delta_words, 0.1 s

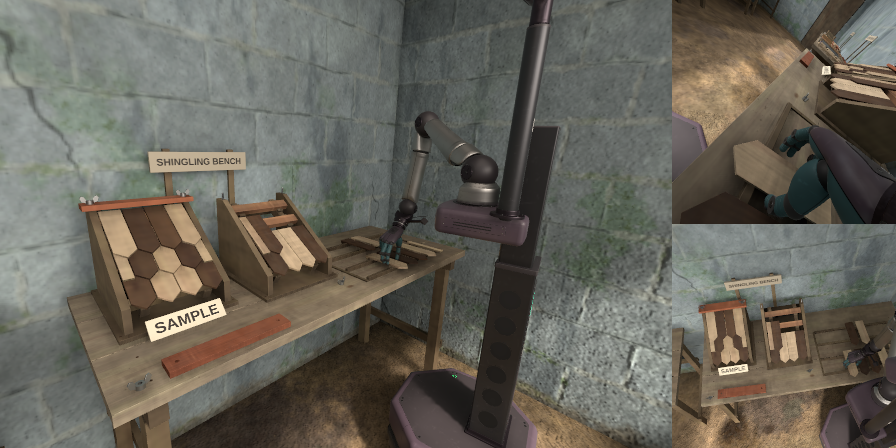R 252 469 1286, 0 100 0, -71 0 -70, 63, tips 15 8 124, 24 86 125, 6 86 125, -10 40 66, -21 39 59. Base. Camera 1264, 1 25 97, 100 -4 0

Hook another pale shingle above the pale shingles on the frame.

R right 1 down 7 close 6t500505500i500494500m500495500r500499499l500500499
